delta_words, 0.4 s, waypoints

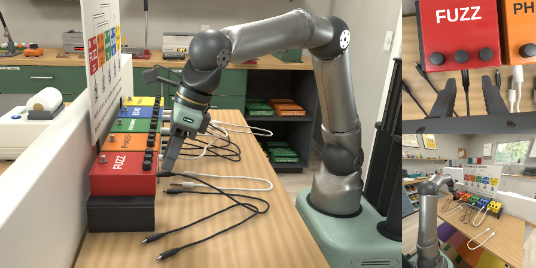R -55 297 646, -33 94 -2, -6 0 100, 34. Camera 409, 1 35 94, 100 -3 0

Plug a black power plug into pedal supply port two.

R right 38 up 12 away 50 cw 2 tipright 8 open 29
